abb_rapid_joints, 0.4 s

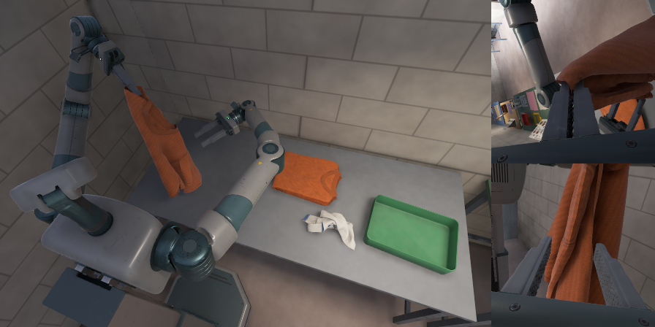R joints 81 17 -92 55 -12 101 -100, 568 15 490, -78 62 -10, 62 78 0, 58. L joints 93 34 -37 89 136 -108 -114, 485 142 785, -35 -68 -65, 16 64 -76, 3. Torso joints 924. Base. Camera -42 -505 1342, 52 27 -81, 33 -94 -10
T_ROB_R: MoveAbsJ [81.1,16.7,-92.2,55.4,-12.1,101.1,-100.2], vmax, fine, tool0;
T_ROB_R: g_MoveTo 57.8;
T_ROB_L: MoveAbsJ [92.6,34.0,-37.1,89.2,136.1,-107.5,-113.6], vmax, fine, tool0;
T_ROB_L: g_MoveTo 3.0;
Set_torso [924.2];
Set_base [0.0,0.0,0.0];

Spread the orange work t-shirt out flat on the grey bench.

T_ROB_R: MoveAbsJ [81.1,16.7,-92.2,55.5,-12.0,101.1,-100.1], vmax, fine, tool0;
T_ROB_L: MoveAbsJ [92.8,32.9,-37.3,86.6,137.1,-109.9,-125.4], vmax, fine, tool0;
T_ROB_L: g_MoveTo 0.0;
Set_base [0.0,-0.1,0.0];
